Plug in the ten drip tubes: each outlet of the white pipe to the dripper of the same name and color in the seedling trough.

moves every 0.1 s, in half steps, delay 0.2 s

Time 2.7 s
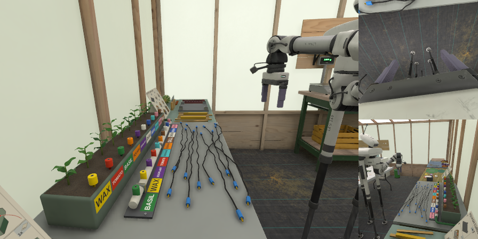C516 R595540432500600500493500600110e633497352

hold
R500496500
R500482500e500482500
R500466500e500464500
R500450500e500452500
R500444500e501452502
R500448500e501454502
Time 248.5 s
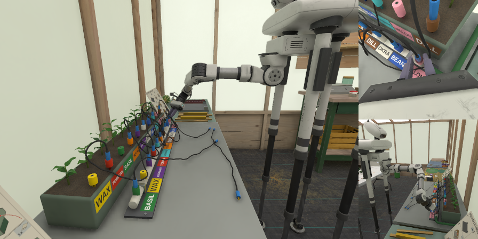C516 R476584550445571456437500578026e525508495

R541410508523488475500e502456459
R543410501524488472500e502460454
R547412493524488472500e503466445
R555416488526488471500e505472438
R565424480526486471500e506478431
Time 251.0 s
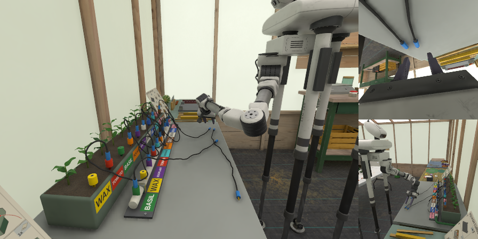C516 R546594531528573563409500540046e574560417

hold
hold
hold
hold
R500506504500500500479
R498512507
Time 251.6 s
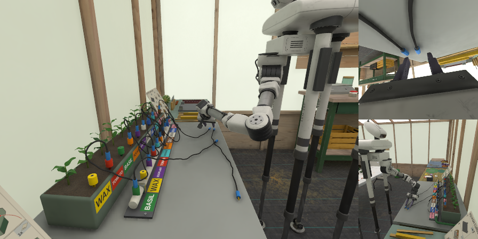C516 R546596531528570565408500539046e576561417

R498514505
R499512503
R500514500
R500516500
R500516500
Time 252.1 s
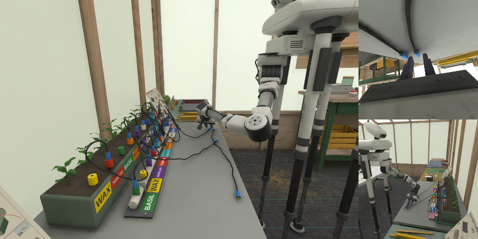C516 R545599532528570565408500539025e576562418

R500514500
R500510500
hold
hold
R500502500500500500475
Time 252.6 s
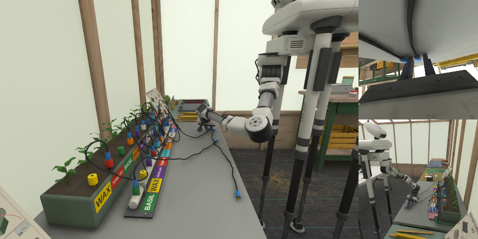C516 R545602532528570566408500539025e577563418

hold
hold
hold
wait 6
R500486500494506502500
R497466499491512503500
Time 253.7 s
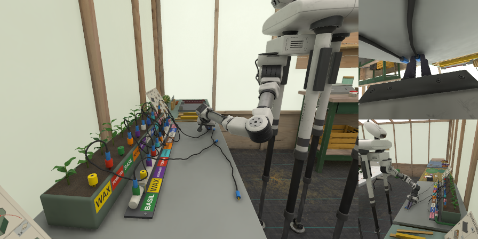C516 R545602532528570566408500539013e577563418

R496448500486518507500
R493440498483524511500
R489434498479528512500e414428521
R483432496478530515500e414420528
R477434496478530517500e422422531
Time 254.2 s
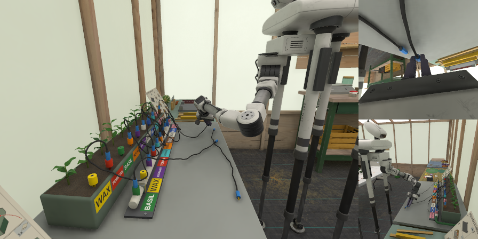C516 R545593532532577555414499550013e566556420

R475436496480530516500e430426537
R471438496483528517500e439424538
R466438495484530519500
R462442495484530519500
R458444496484530519500
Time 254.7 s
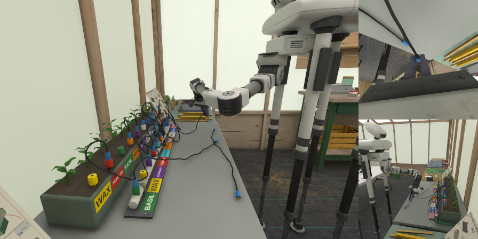C516 R539576531531590531430500571013e547536428

R454448496484528521500
R450450497487528522500
R447454496488530524500
R443456496489530523500
R441462496490530525500
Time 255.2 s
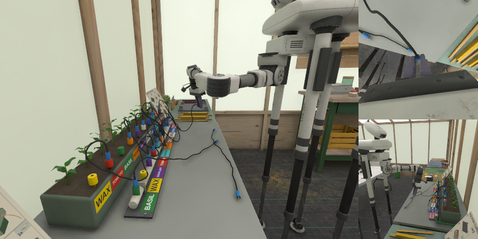C516 R527560530518598510453500588013e536516439

R438464495492530524500e492458518
R437468496492530524500e495462510
R435472497495528526500e498468507
R435478498497530527500e500472506
R433480497497530527500
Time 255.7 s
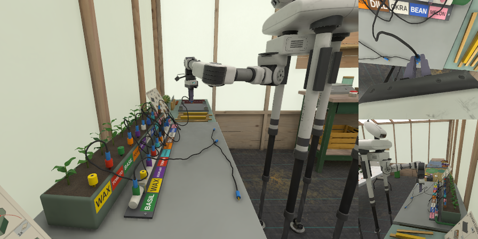C516 R513551529500600500476500597013e534508443

R431484498499530526500
R431488498501530525500
R429494499501530525500
R429498499503528525500
R430502501503528526500e508510482
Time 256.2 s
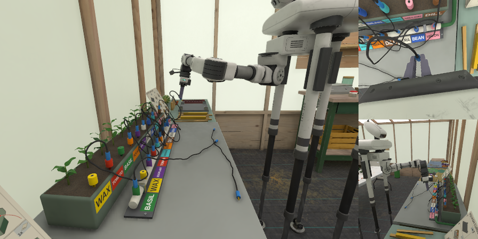C516 R496546528478597501503499600013e534504443

R430504501505530526500e511514477
R432510502507530525500e512524474
R432516502509530524500e514530474
R434522501509530524500
R435524503511530524500
